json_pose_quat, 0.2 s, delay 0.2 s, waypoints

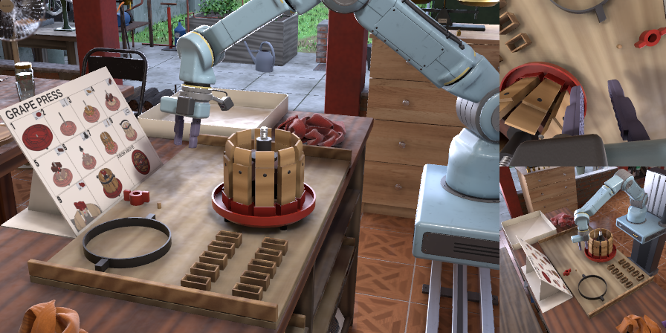R 658 169 182, 6 24 -97, 97 -24 0, 28. Base. Camera 167 1302 621, 28 -88 -37, -95 -30 0
{"arm": {"position": [0.658, 0.169, 0.182], "rotation": [0.077, -0.783, -0.610, -0.095], "gripper": 0.028}, "base": [0.000, 0.000, 0.000]}

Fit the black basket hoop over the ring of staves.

{"arm": {"position": [0.704, 0.216, 0.114], "rotation": [0.150, -0.707, -0.673, -0.157]}, "base": [0.000, -0.001, 0.000]}
